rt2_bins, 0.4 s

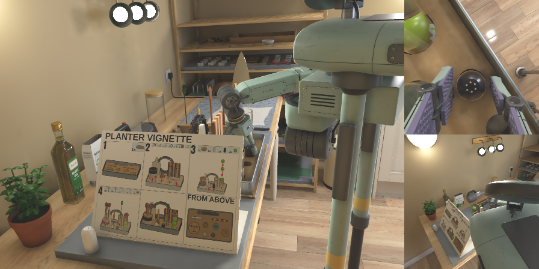R 527 -210 86, -9 -38 -92, -97 23 -1, 46. Base. Camera -44 840 625, 56 -74 -37, -81 -58 -7

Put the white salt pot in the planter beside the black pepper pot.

0 128 128 136 128 128 128 158 128 128 128
